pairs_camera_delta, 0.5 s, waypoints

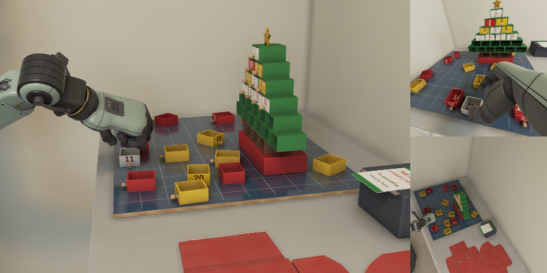R -168 4 928, -7 54 84, 99 -6 12, 29, tips 19 23 148, 20 89 150, 8 52 90, -13 49 80. Base. Camera 363, -1 -95 -31

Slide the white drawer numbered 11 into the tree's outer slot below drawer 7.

position x=+2 y=+38 z=+13 rotation rx=+0.4 ry=-0.8 rz=+0.6 grip=+1 thumb thumb_x=+0 thumb_y=+1 thumb_z=+0 index index_x=+0 index_y=-2 index_z=+0 middle middle_x=+0 middle_y=+0 middle_z=+0 ring ring_x=+0 ring_y=+0 ring_z=+0 | base forward=+0 left=+0 turn_left=+0.0
